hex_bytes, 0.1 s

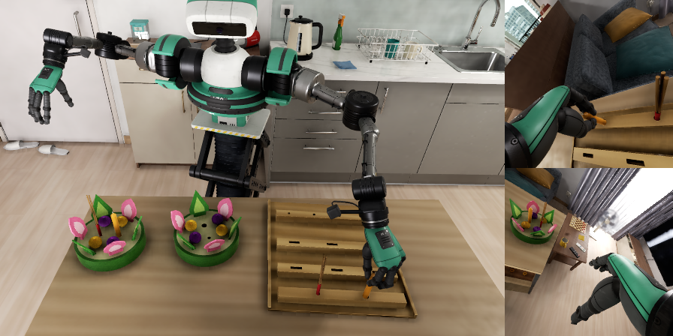R -592 538 987, 0 100 0, -26 0 -97, 96, tips 15 -12 123, 21 106 124, 4 106 125, -13 107 122, -28 104 102. L 309 703 512, 0 100 0, -35 0 94, 5, tips 15 -37 124, 23 -54 125, 6 -60 125, -10 -40 63, -21 -39 57. Base. Camera 1630, 2 60 80, 100 -3 0

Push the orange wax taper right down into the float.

8008008008008008000008008008008008008008008008008008008008008008007FF7FF6F9800800800FFF800800800800800800800800800800800800800800800800800800
